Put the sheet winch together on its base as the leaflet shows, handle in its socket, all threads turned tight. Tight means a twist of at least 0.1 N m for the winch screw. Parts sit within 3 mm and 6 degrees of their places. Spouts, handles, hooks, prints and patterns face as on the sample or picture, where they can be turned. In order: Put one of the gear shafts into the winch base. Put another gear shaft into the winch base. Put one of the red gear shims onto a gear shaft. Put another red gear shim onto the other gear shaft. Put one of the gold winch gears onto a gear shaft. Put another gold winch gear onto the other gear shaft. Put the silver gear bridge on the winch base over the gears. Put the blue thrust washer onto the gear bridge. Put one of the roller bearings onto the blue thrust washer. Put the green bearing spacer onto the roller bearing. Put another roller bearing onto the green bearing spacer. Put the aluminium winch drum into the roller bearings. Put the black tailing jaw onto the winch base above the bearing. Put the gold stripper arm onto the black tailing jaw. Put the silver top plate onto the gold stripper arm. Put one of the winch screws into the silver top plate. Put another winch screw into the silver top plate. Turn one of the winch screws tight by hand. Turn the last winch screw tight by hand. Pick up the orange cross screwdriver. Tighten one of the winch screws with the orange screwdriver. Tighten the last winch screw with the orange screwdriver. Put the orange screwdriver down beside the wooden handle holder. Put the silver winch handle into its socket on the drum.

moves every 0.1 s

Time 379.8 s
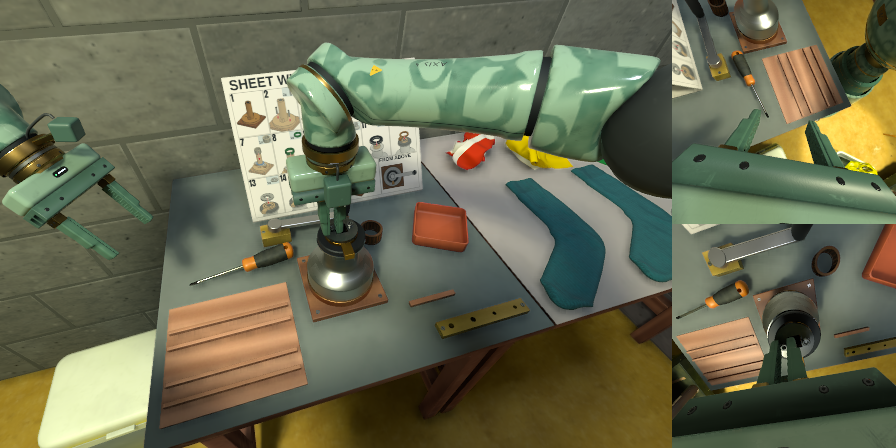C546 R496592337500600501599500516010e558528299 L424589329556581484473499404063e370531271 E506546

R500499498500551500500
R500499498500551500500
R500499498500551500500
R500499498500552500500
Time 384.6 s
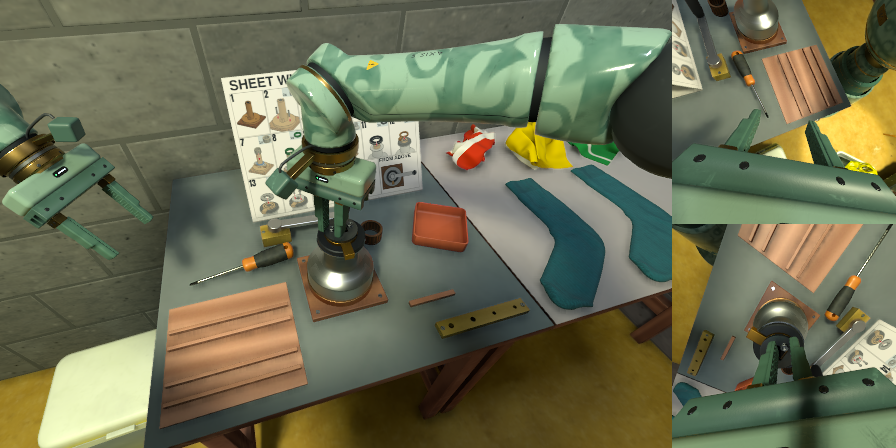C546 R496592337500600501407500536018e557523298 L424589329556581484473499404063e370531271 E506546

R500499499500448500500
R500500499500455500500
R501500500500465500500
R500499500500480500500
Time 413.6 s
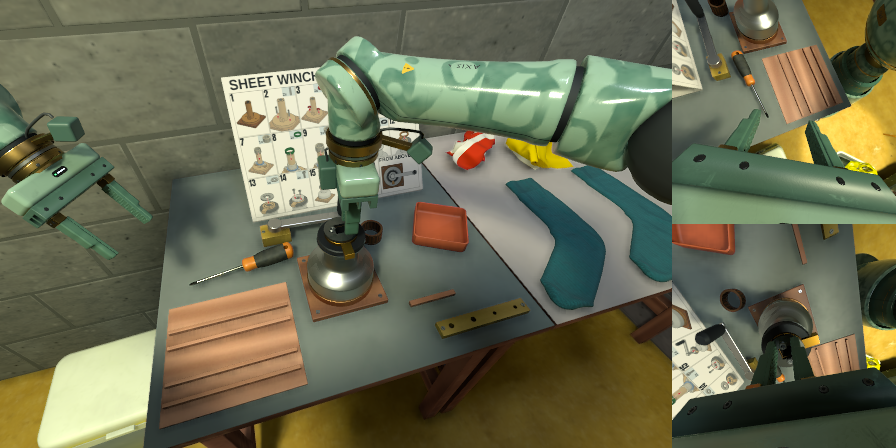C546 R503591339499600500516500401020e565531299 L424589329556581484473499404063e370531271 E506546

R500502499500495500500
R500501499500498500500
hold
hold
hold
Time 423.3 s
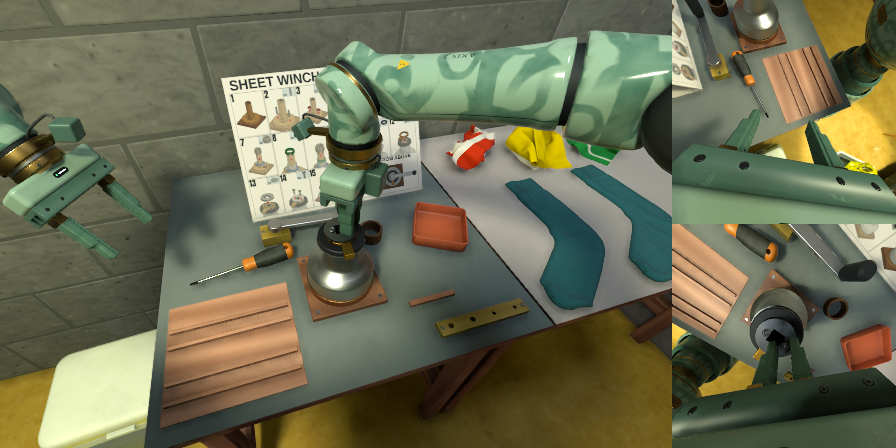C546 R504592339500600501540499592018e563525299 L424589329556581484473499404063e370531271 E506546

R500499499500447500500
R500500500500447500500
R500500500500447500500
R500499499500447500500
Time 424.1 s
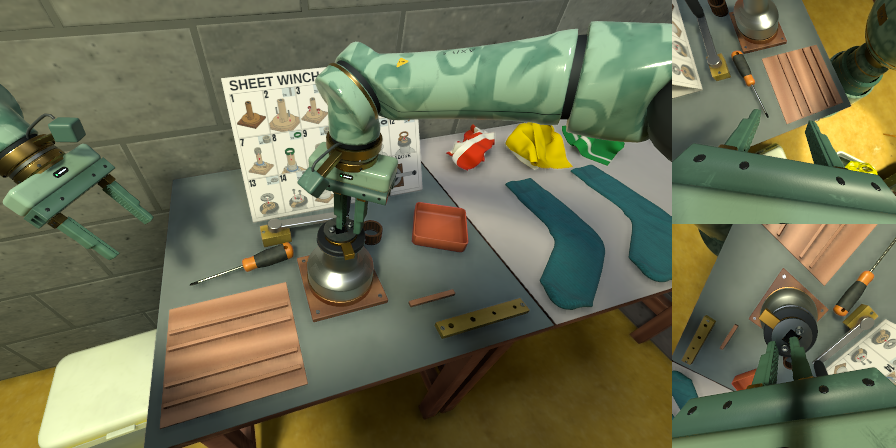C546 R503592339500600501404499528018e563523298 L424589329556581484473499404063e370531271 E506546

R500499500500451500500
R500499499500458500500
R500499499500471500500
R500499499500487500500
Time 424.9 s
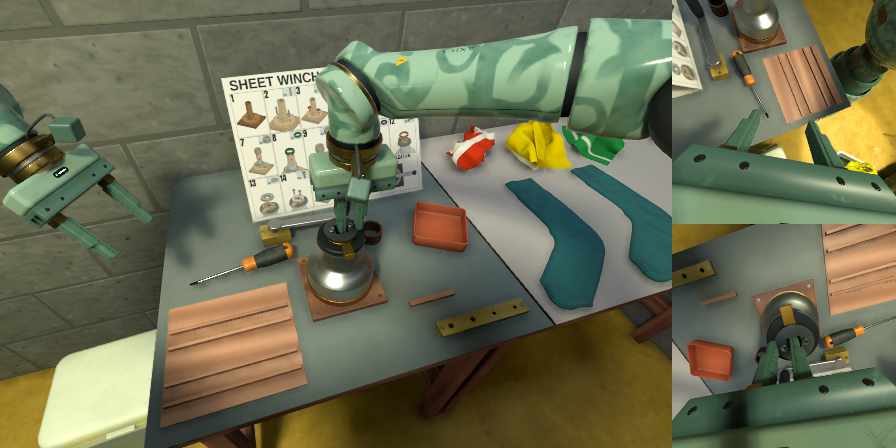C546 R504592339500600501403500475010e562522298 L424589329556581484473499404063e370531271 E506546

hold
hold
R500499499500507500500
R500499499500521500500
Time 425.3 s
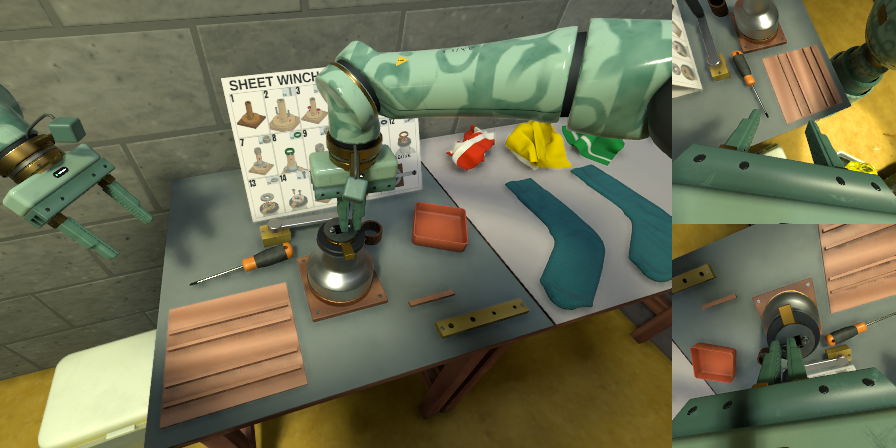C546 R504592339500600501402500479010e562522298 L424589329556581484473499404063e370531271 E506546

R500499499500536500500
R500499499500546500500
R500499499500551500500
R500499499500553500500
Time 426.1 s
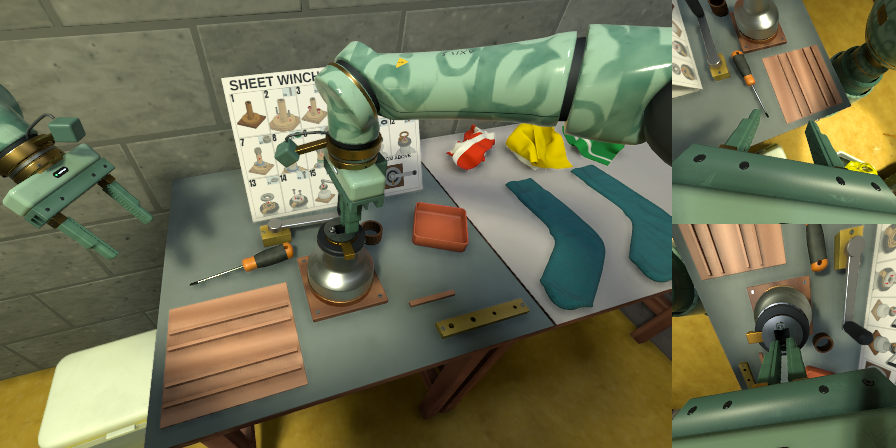C546 R503592339500600501476499597010e563523298 L424589329556581484473499404063e370531271 E506546

R501499498500554500500
R501499498499554500500e502506501
R501499498499553500500
R501499498500553500500
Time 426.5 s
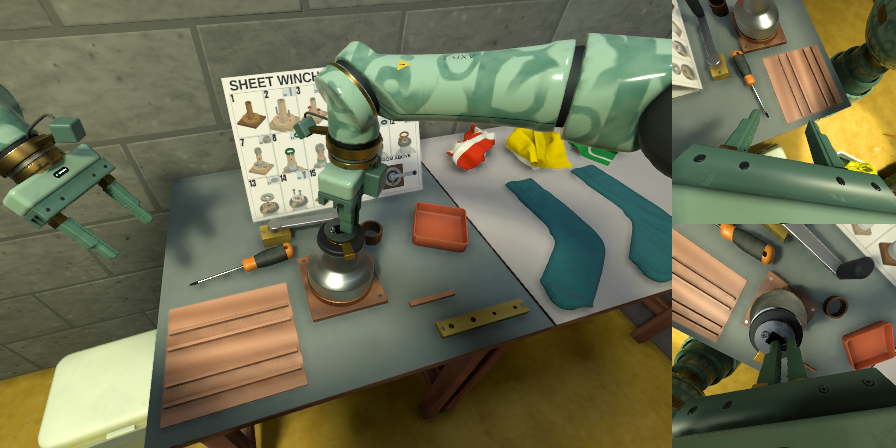C546 R503592339500600501553499585010e563525298 L424589329556581484473499404063e370531271 E506546

R501499497500553500500
R501499497499553500500
R500499497499554500500
R500499497499554500500
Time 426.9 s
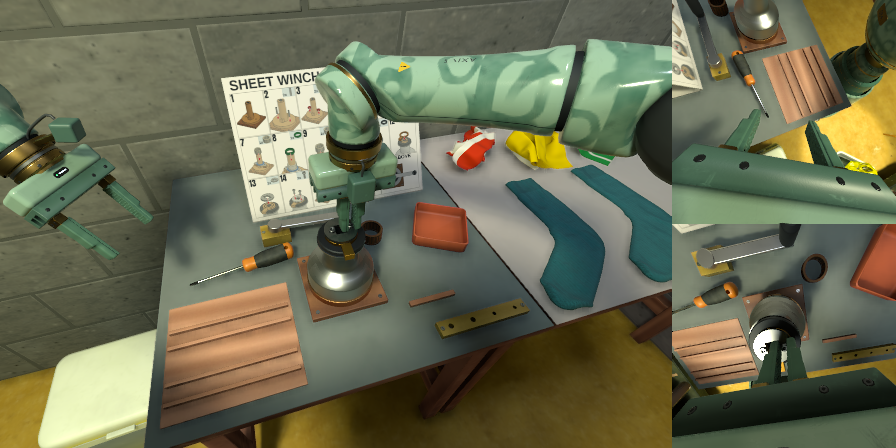C546 R504592340500600501595500531010e564527299 L424589329556581483473499404063e370531271 E506546

R500499497499553500500
R500499497499553500500
R500499497499553500500
R499499497500553500500
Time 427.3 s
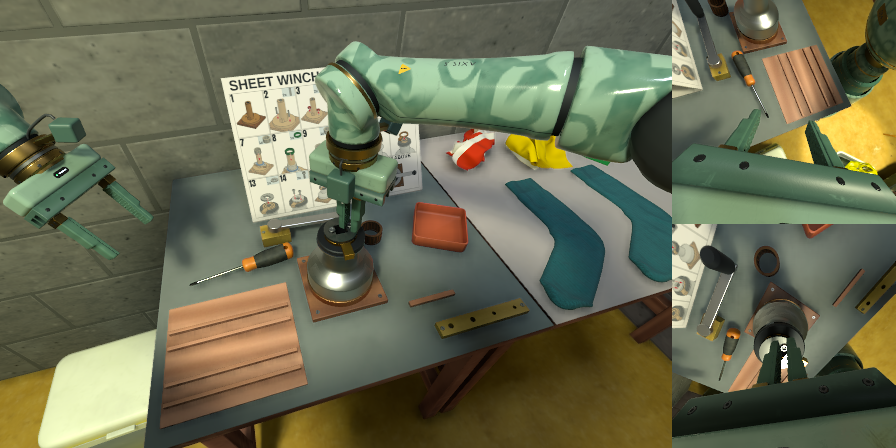C546 R504592340500600501583501445010e564528299 L424589329556581483473499404063e370531271 E506546

R499499497500553500500
R499499497499553501500
R499499497499553501500
R499499497500553500500
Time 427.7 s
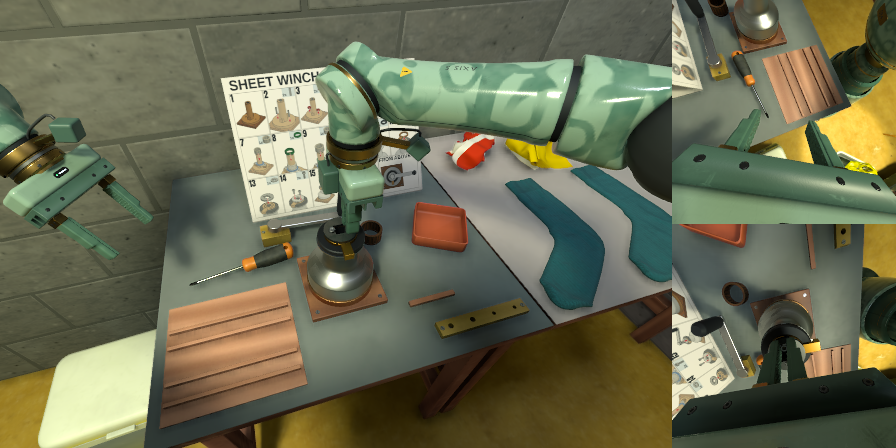C546 R504592339500600501518501402010e565530299 L424589329556581483473499404063e370531271 E506546

R499499497500553500500
R498499498500553501500
R498499498500549501500e502510501
R498499498500541501500
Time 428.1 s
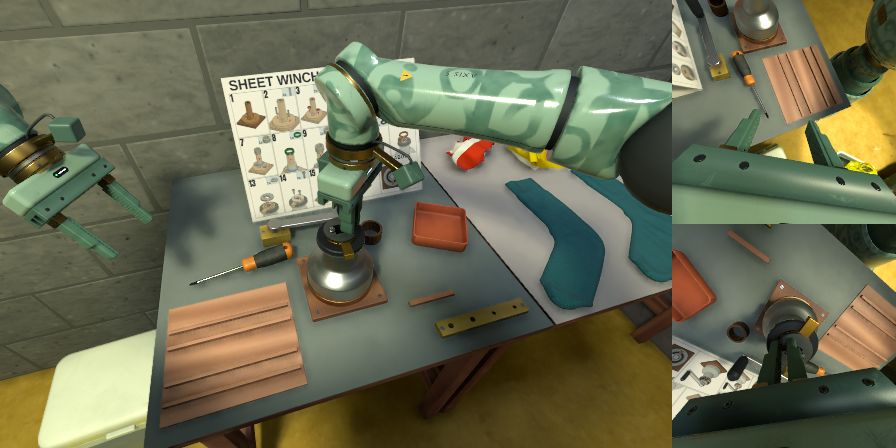C546 R504592339500600501446501416010e565533299 L424589329556581483473499404063e370531271 E506546

R499499498500529501500
hold
R499499499500503500500
hold
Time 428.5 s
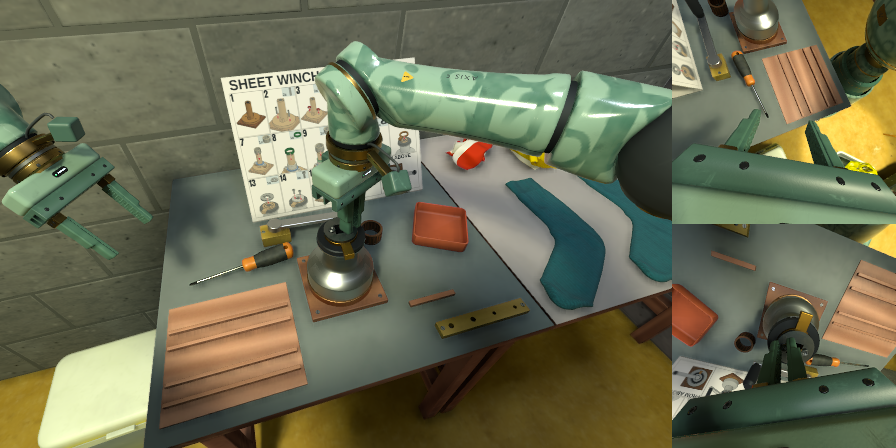C546 R504592339500600501431501427010e565534300 L424589329556581484473499404063e370531271 E506546

hold
R499499499500499501510
R499499499500499501508
R499499499
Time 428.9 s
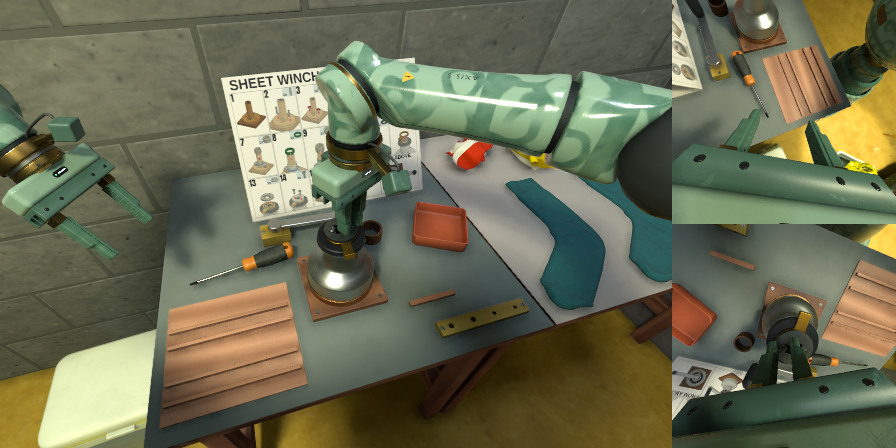C546 R504592339499600501431500427018e566534300 L424589329556581484473499404063e370531271 E506546

hold
R500499499500492500500
R500499499500478500500
R500499499500465500500
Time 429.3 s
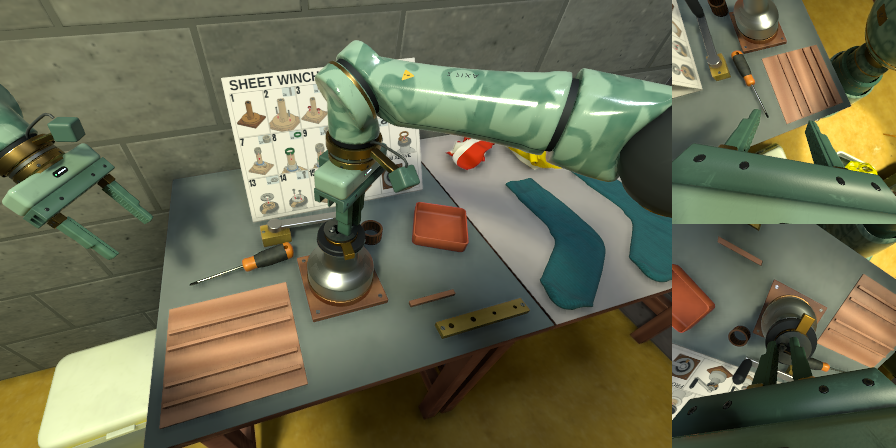C546 R503592339499600501449500414018e565534300 L424589329556581484473499404063e370531271 E506546

R501500500500455500500
R500500500500449500500
R500499499500447500500
R500499499500446500500
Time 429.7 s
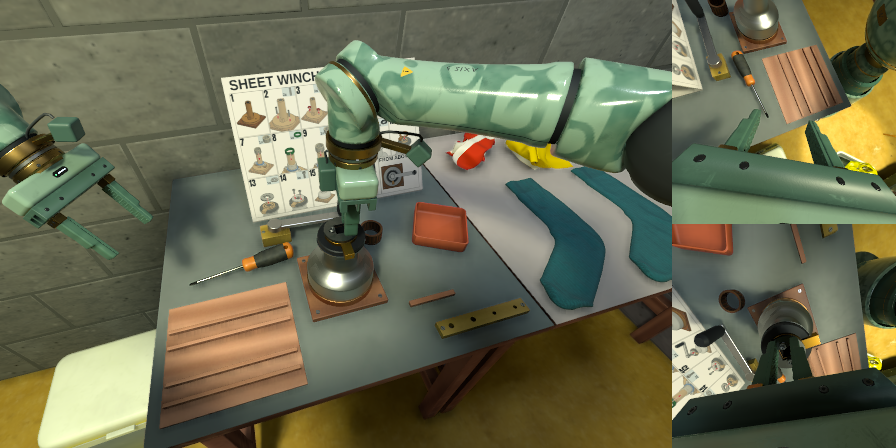C546 R503592339499600500523500403018e565531299 L424589329556581484473499404063e370531271 E506546

R500499499501447500500
R500499500501447500500
R501500500500447500500
R500500499500447500500
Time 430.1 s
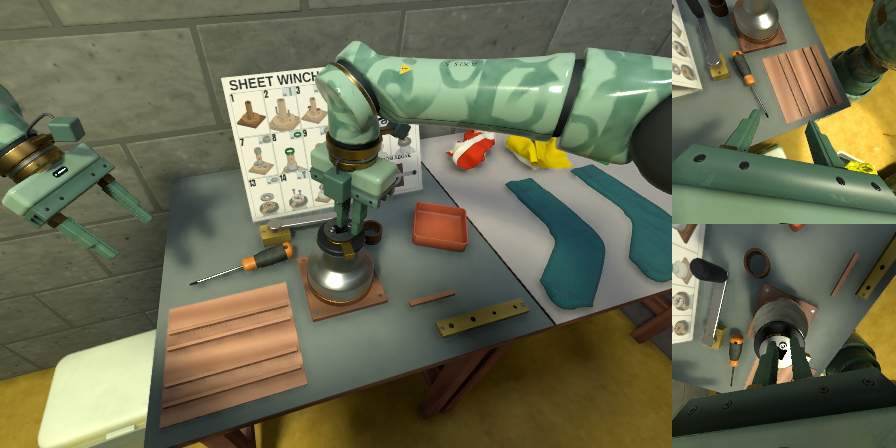C546 R504592339500600500580501440018e564529299 L424589329556581484473499404063e370531271 E506546

R500499500500447500500
R500499499500447500500
R500499499500447500500
R500499500500446500500
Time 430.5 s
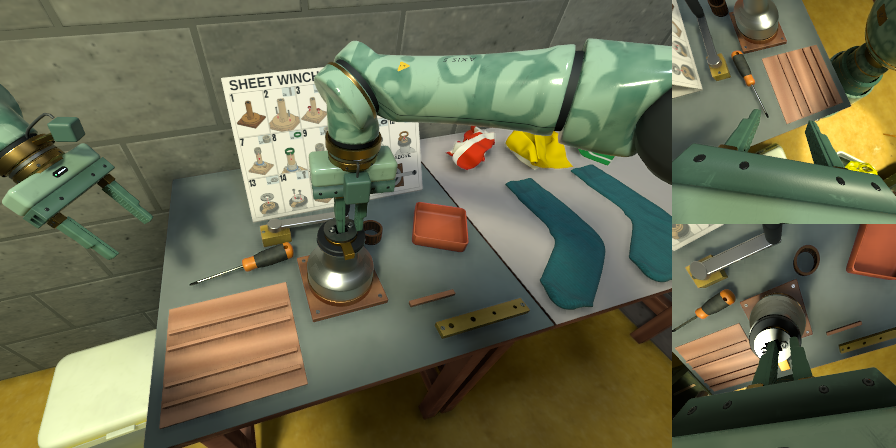C546 R503592339500600500597500525018e564527299 L424589329556581484473499404063e370531271 E506546

R500499500500447500500
R500499499500447501500
R501500500500447501500
R501500500500447500500
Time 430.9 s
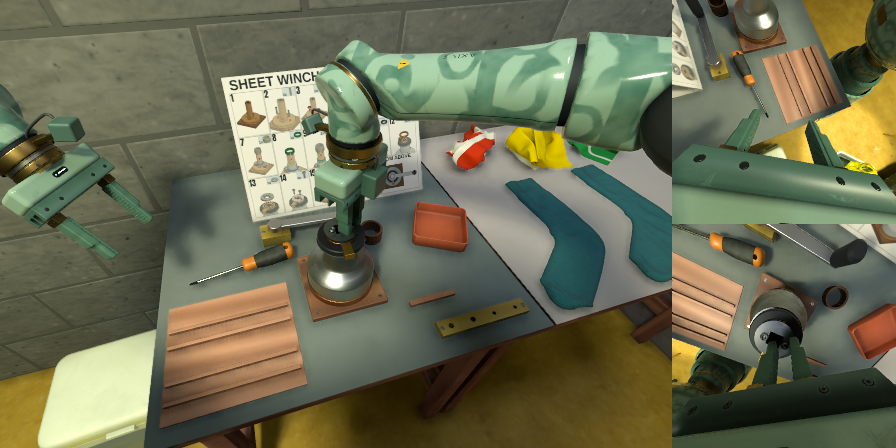C546 R504592339500600500549500587018e563525299 L424589329556581484473499404063e370531271 E506546

R500499499501447500500
R500499499501447500500
R501499500500447500500
R500499500500446500500
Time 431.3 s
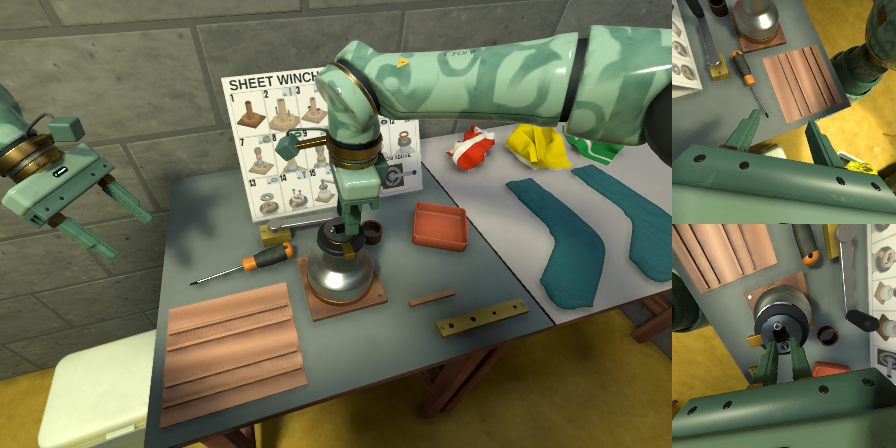C546 R504592339500600501472499596018e563524298 L424589329556581484473499404063e370531271 E506546

R500499499500447500500
R500500499500447500500
R500500499500447500500
R500499500500447500500
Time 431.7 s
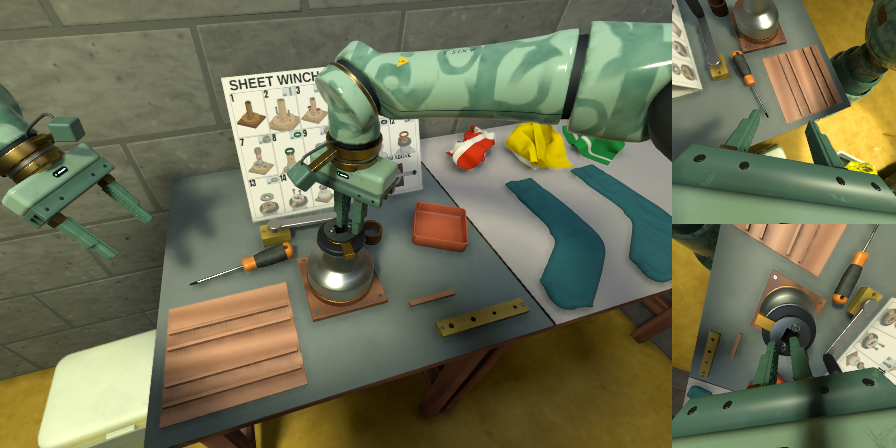C546 R503592339500600501412499547018e563523298 L424589329556581484473499404063e370531271 E506546

R500499500500447500500
R500499499500451500500
R500500499500458500500
R500500499500471500500
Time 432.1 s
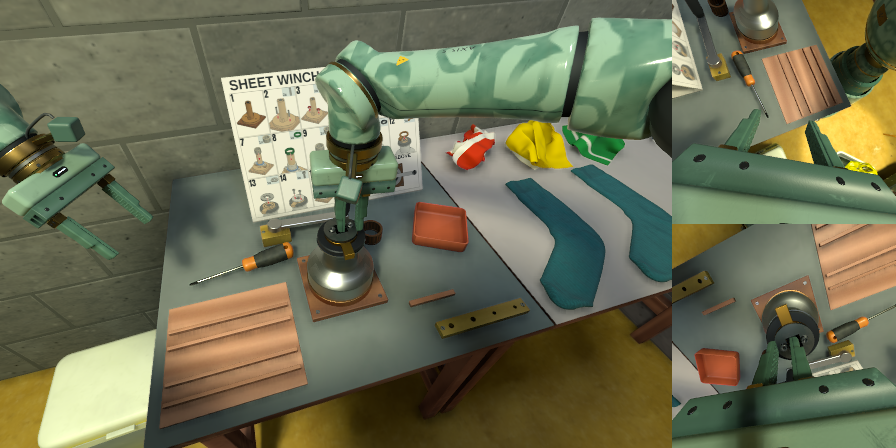C546 R503592339499600501402500481018e562522298 L424589329556581484473499404063e370531271 E506546

R500499500500487500500
hold
hold
R500500499500500500482
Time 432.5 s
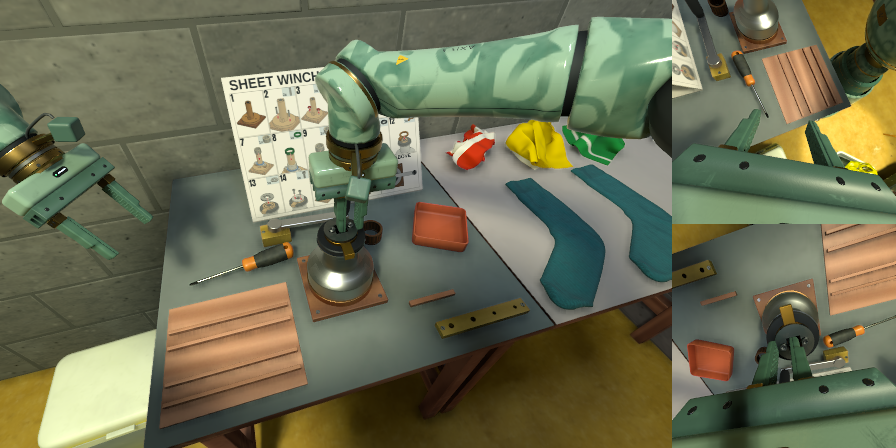C546 R503592339499600501403500475017e562522298 L424589329556581484473499404063e370531271 E506546

hold
hold
hold
R500500499500508500500
R500500499500522500500
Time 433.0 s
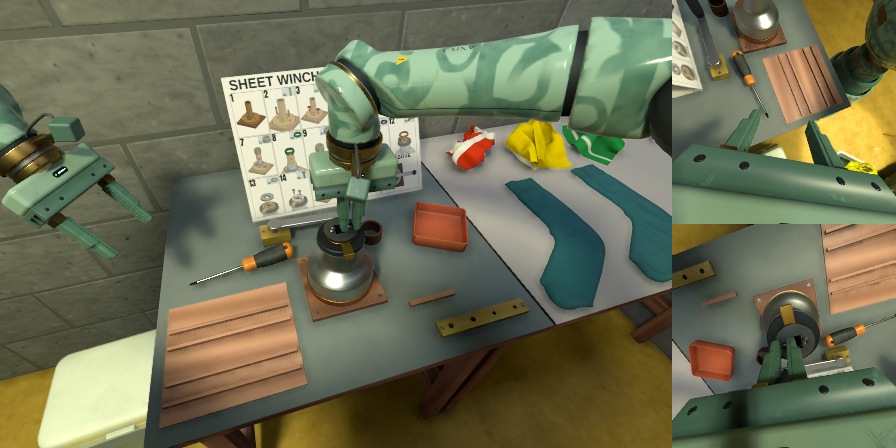C546 R504592339500600501402500479010e562522298 L424589329556581484473499404063e370531271 E506546

R500500499500536500500
R500500499500546500500
R500500499500551500500
R500500499500553500500
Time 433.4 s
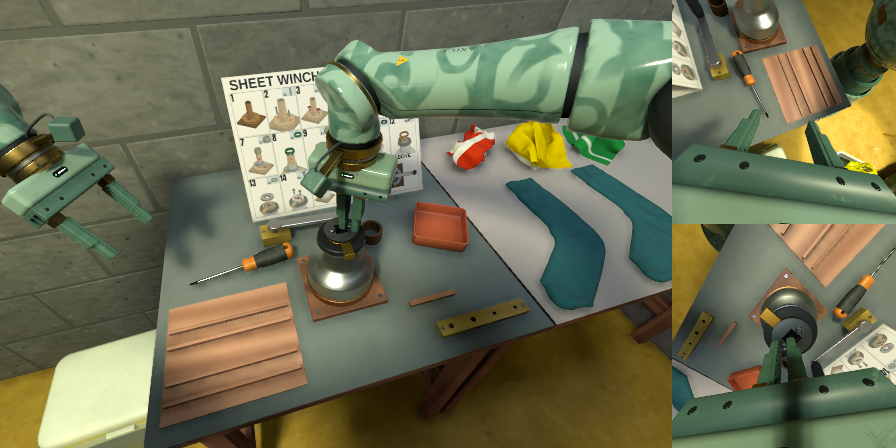C546 R503592339500600501409499542010e563523298 L424589329556581484473499404063e370531271 E506546

R500499499500553500500
R500499499499553500500
R500499499499553500500
R500499498500553500500
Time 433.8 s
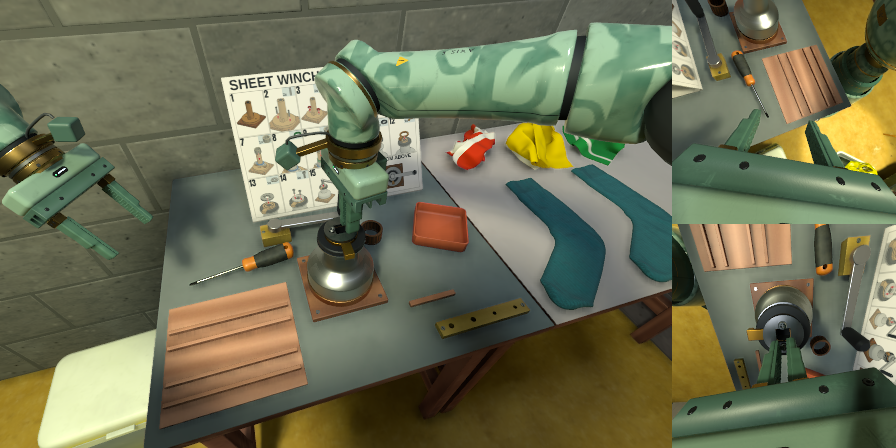C546 R503592339500600501466499594010e563523298 L424589329556581484473499404063e370531271 E506546

R501499498500553500500
R501499498500554500500
R501499498500554500500
R501499498500553500500
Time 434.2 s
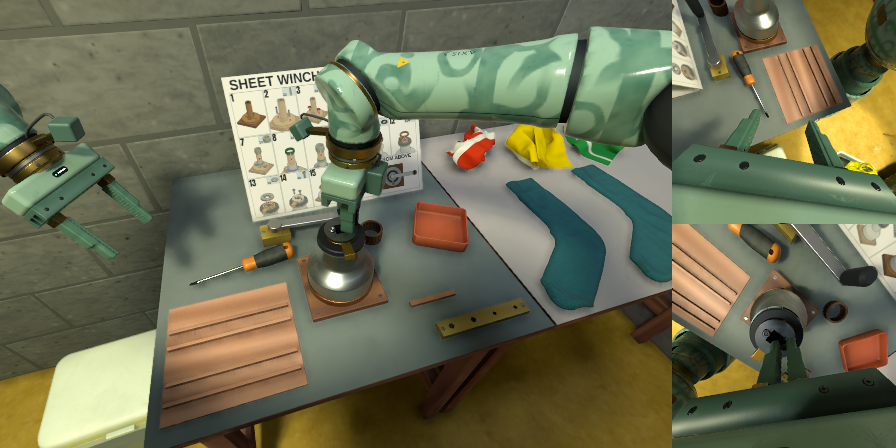C546 R503592339500600501545499590010e563524298 L424589329556581483473499404063e370531271 E506546

R500499498499553500500e501506501
R500499497499553500500
R500499497499553500500
R500499497499553500500
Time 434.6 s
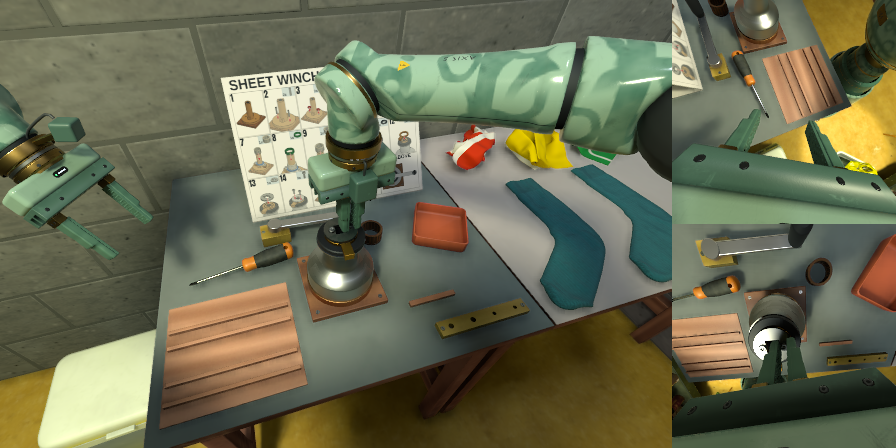C546 R503592339500600501595500531010e564526298 L424589329556581483473499404063e370531271 E506546

R500499497500553500500
R500499497500554500500
R500499497499554501500
R499499497499553501500
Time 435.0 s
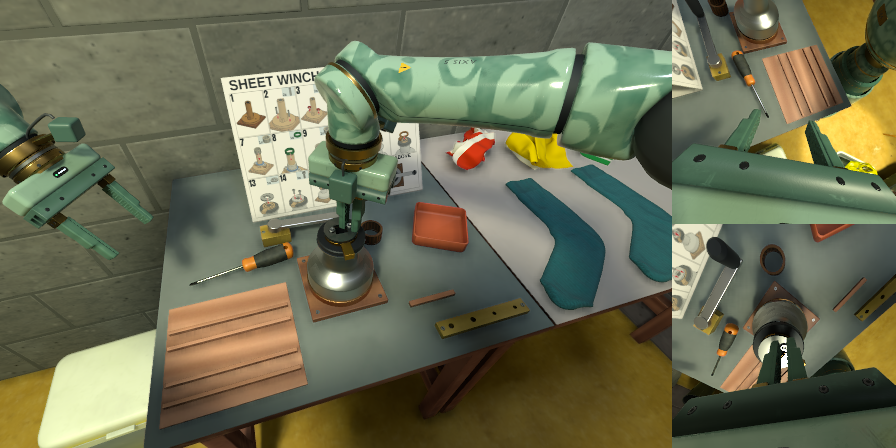C546 R504592339500600501588501453010e564528299 L424589329556581483473499404063e370531271 E506546

R499499497499553500500
R499499497499553500500
R499499497499553500500
R499499497500553500500
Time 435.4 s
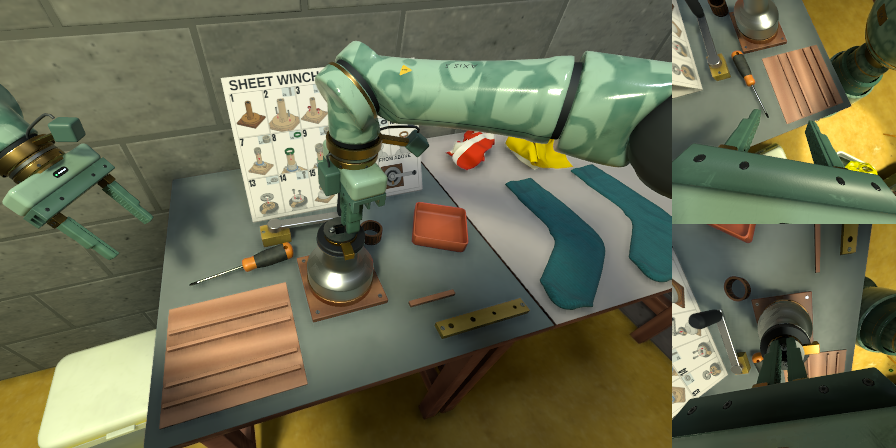C546 R504592339500600501528501404010e564530299 L424589329556581483473499404063e370531271 E506546

R499499498500553501500
R499499498500553501500
R499499498499549501500e502511501
R499499498499541500500
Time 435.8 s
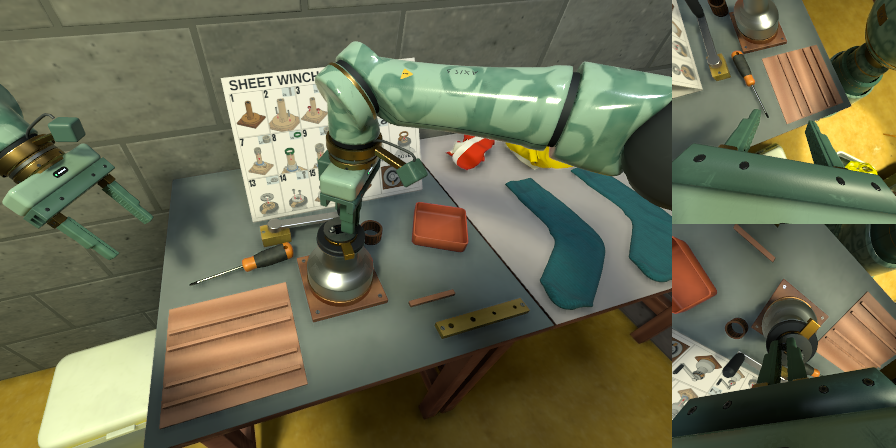C546 R504592339500600501452501412010e565533299 L424589329556581484473499404063e370531271 E506546

R499499498500528500500
R499499498500513501500
hold
hold
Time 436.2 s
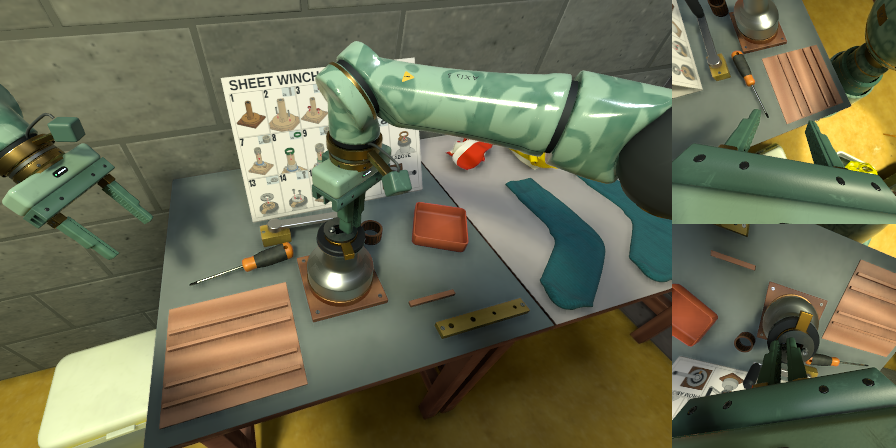C546 R504592339500600501431501427010e565534300 L424589329556581484473499404063e370531271 E506546

R499499498500500500510
R499499498500500500508
hold
hold
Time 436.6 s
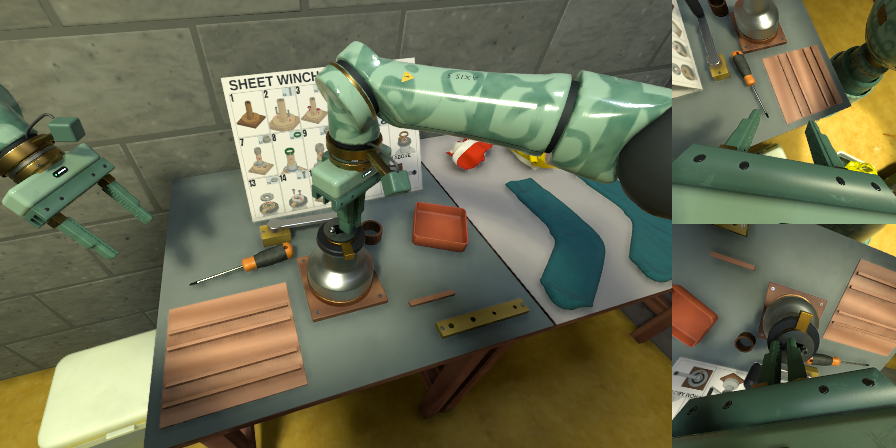C546 R504592339500600501431501428010e565534299 L424589329556581484473499404063e370531271 E506546

hold
hold
R500499500500497500500
R500499500500485500500
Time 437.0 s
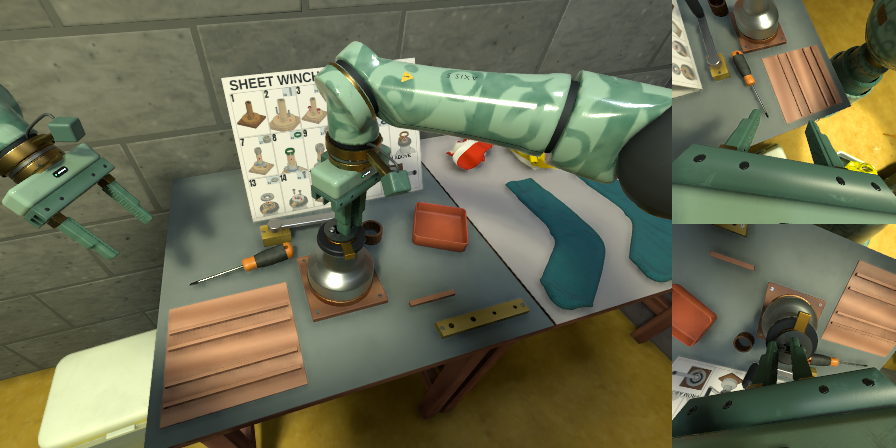C546 R503592339500600501432501427018e565534300 L424589329556581484473499404063e370531271 E506546

R500500500500471500500
R501500500500459500500
R500499499500451500500
R500499499500447500500
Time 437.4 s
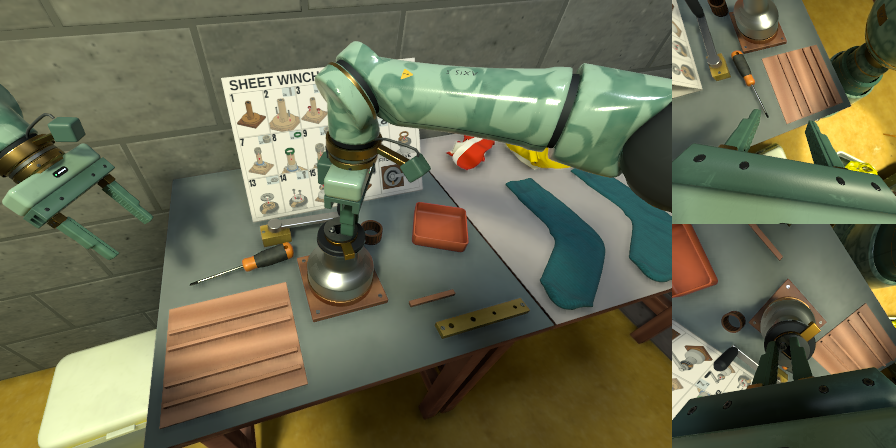C546 R503592339500600501473501404018e565532299 L424589329556581484473499404063e370531271 E506546

R500499499500447500500
R500499500500447500500
R500499500500447500500
R500499500500447500500
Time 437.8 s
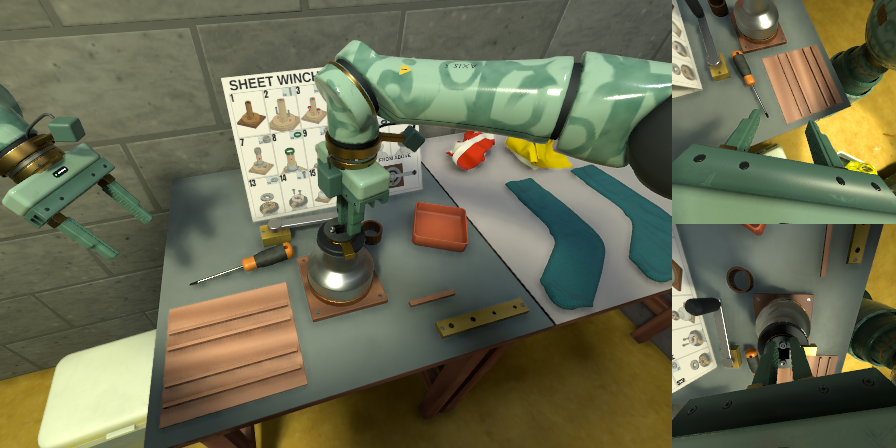C546 R503592339500600501558501419018e564529299 L424589329556581484473499404063e370531271 E506546

R501500499500447500500
R500499499500447500500
R500499500500446500500
R500499500500446501500
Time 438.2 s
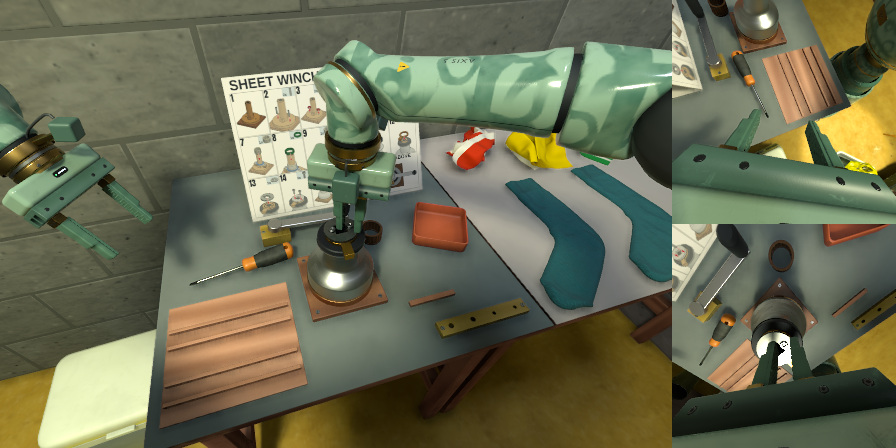C546 R503592339500600500599500486018e563527299 L424589329556581484473499404063e370531271 E506546

R501500499500447501500
R501500500501447500500
R500499500501447500500
R499499499500447500500
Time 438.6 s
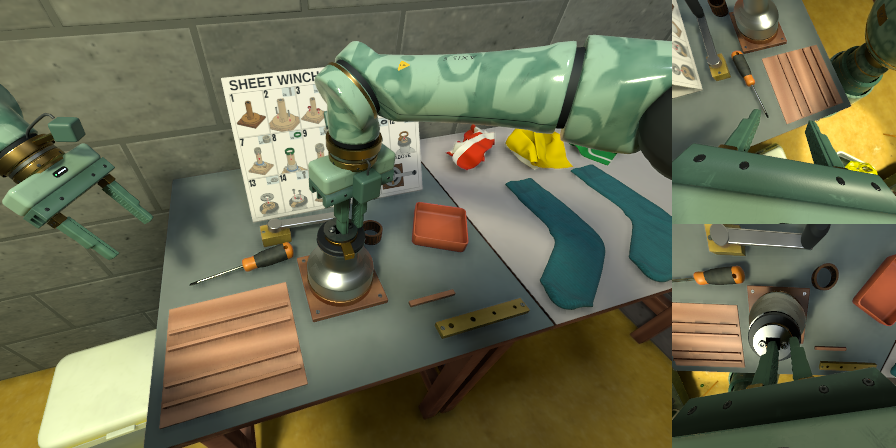C546 R503592339500600501579500561018e563526299 L424589329556581484473499404063e370531271 E506546

R500499499500447500500
R501499499500447500500
R501499500500447500500
R500500500500447500500
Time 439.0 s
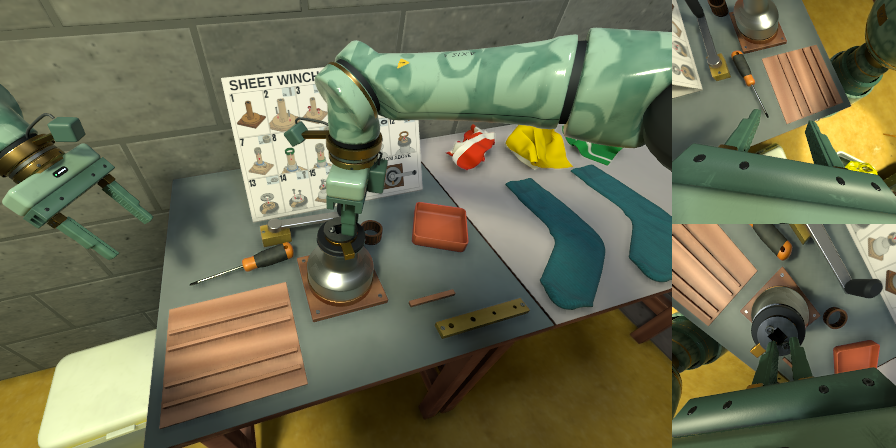C546 R504592339500600501512499599018e563524298 L424589329556581484473499404063e370531271 E506546

R500500499500447500500
R500499499500447500500
R500499500500447500500
R500499500500447500500
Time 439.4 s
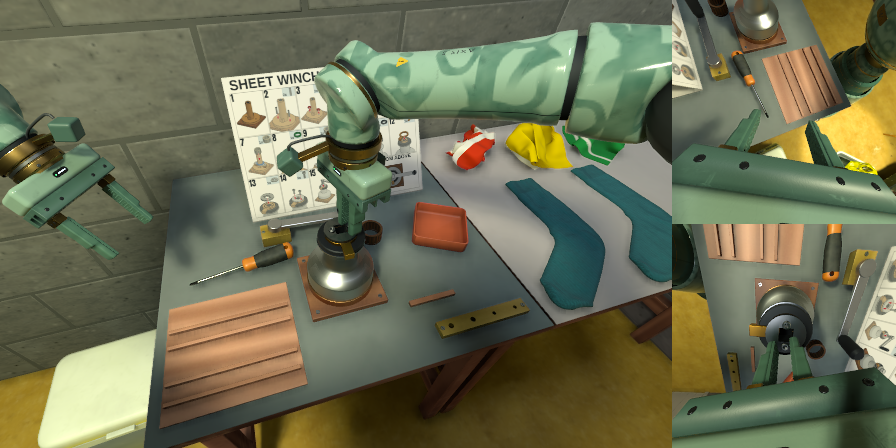C546 R503592339500600501437499578018e563523298 L424589329556581484473499404063e370531271 E506546

R500500499500447500500
R500500499500446500500
R500499499500448500500
R500499500500455500500
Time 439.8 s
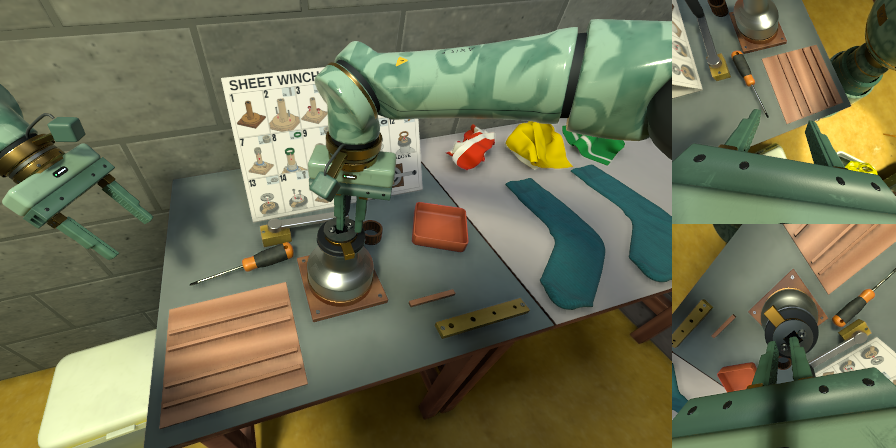C546 R503592339500600501400500509018e562522298 L424589329556581484473499404063e370531271 E506546

R500499499500464500500
R500499499500479500500
hold
R500500500500499500500
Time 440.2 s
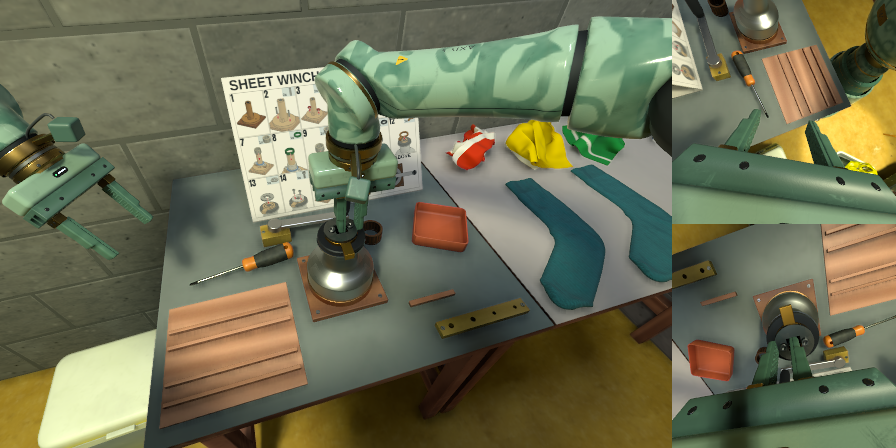C546 R503592339500600501403500475018e562522298 L424589329556581484473499404063e370531271 E506546

R500500500500500500483
hold
hold
hold
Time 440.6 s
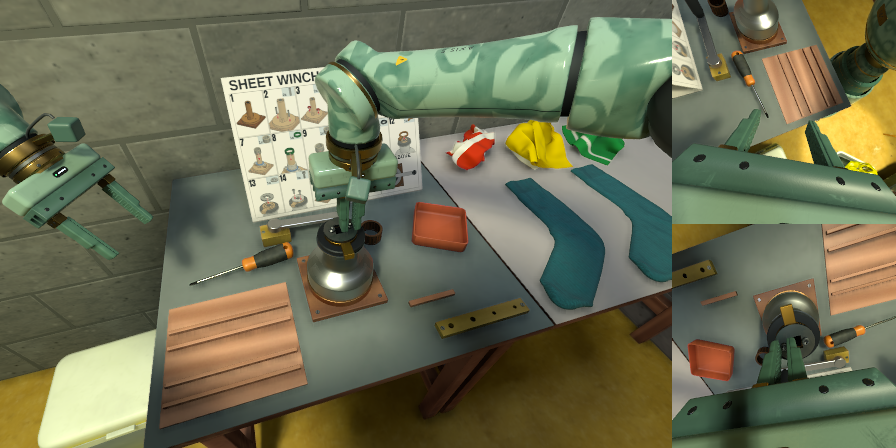C546 R504592339500600501403500475010e562522298 L424589329556581484473499404063e370531271 E506546

R500499499500503500500
R500499499500515500500
R500499499500528500500
R500499499500541500500
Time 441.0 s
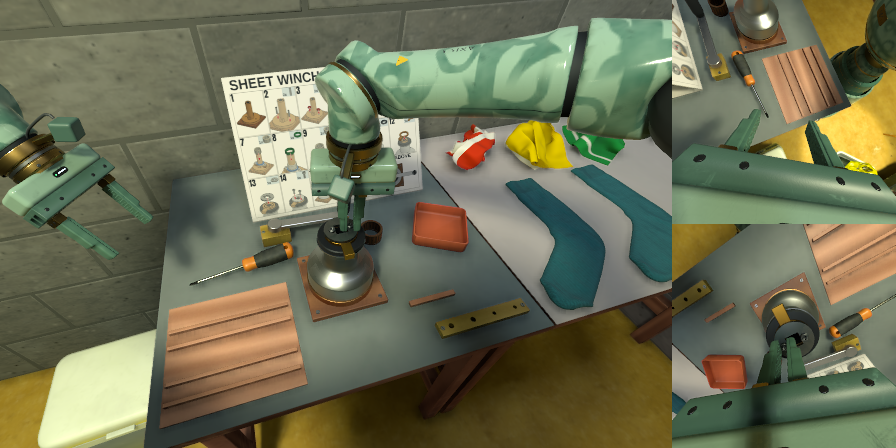C546 R504592339500600501400500504010e562522298 L424589329556581484473499404063e370531271 E506546

R500499499500549500500
R500499499500552500500
R500499499500553500500
R500499499500554500500
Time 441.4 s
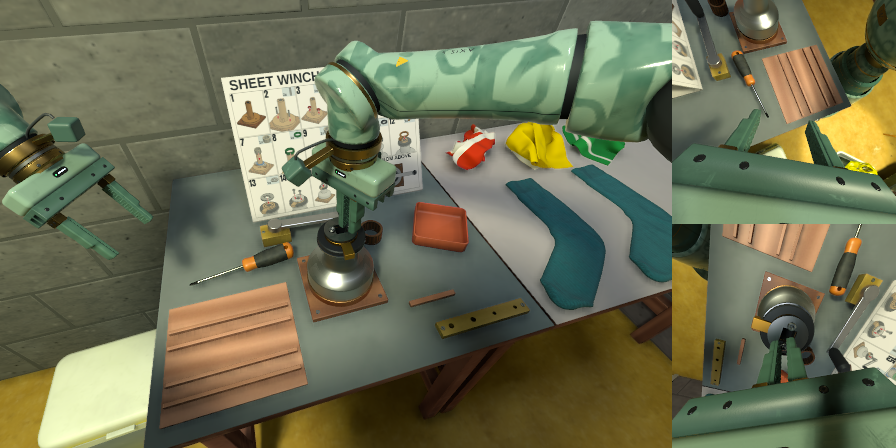C546 R503592339500600501425499567010e562523298 L424589329556581484473499404063e370531271 E506546

R500499499500553500500
R500499498500553500500
R500499498500553500500
R501499498500553500500
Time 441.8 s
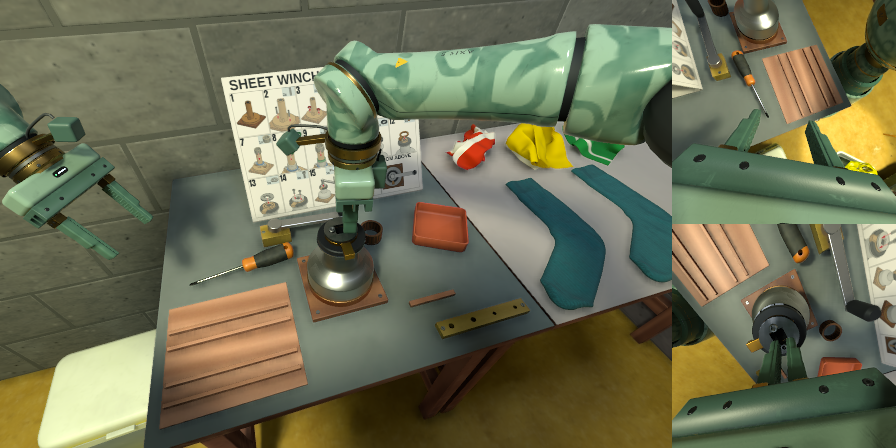C546 R503592339500600501506499600010e563524298 L424589329556581483473499404063e370531271 E506546

R501499498500553500500
R501499498499554500500
R500499498499554500500
R500499497500553500500
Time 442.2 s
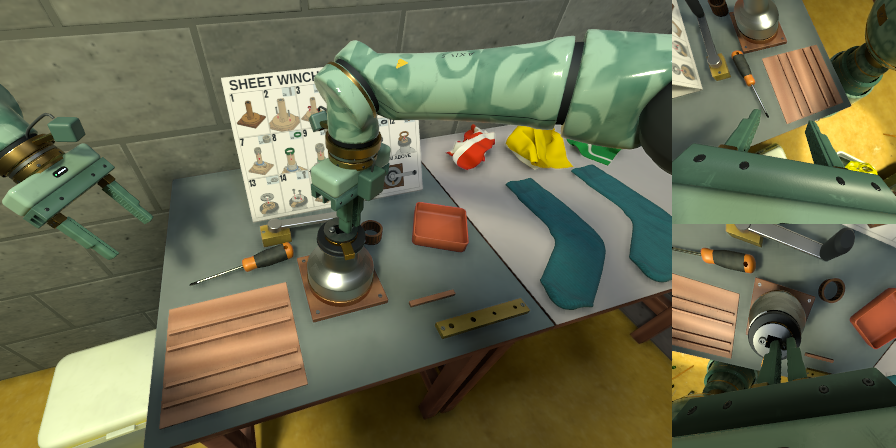C546 R503592339500600501576499565010e563525298 L424589329556581484473499404063e370531271 E506546

R500499497500553500500e505506500
R500499497499553500500
R500499497499553500500
R500499497500553500500
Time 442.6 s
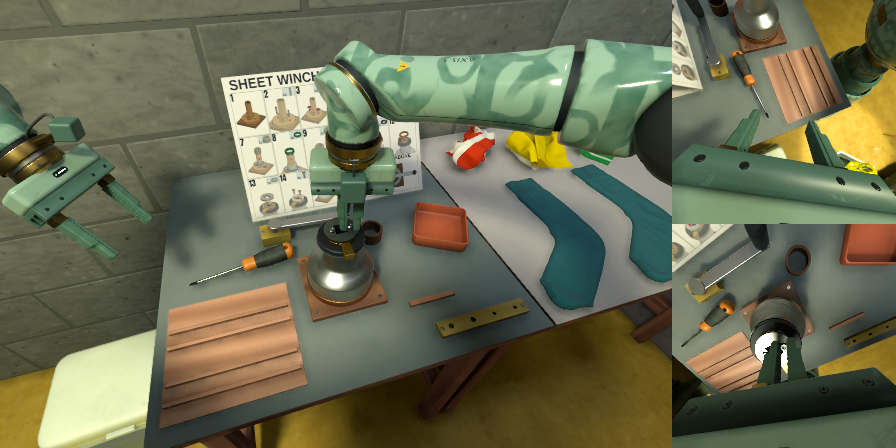C546 R504592339500600501600500491010e564527299 L424589329556581483473499404063e370531271 E506546

R500499497500553501500
R500499497499553501500
R499499497499553500500
R499499497499554500500
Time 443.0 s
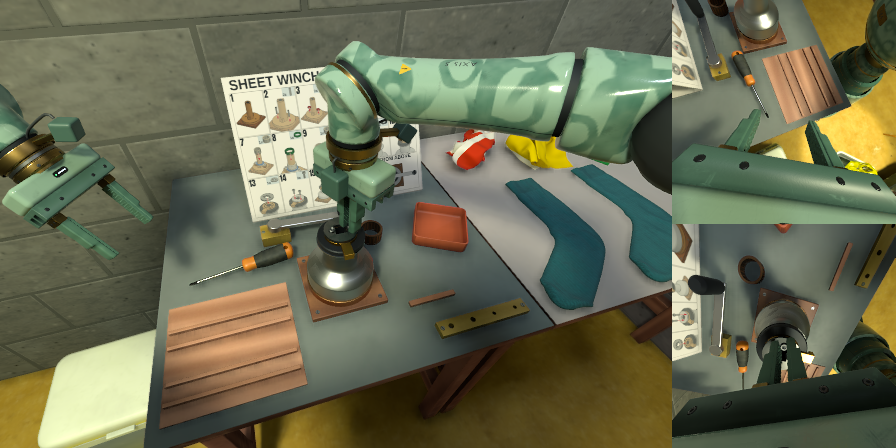C546 R504592339500600501571501429010e564529299 L424589329556581483473499404063e370531271 E506546

R499499497499553500500
R499499497500553501500
R499499497500553501500
R499499498499553500500
